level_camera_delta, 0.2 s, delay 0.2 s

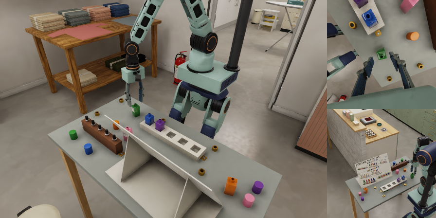R -134 603 921, 1 100 0, -79 0 -61, 58. Base. Camera 701, 1 58 81, 100 -2 0

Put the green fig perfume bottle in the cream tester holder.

R500534500500500500500
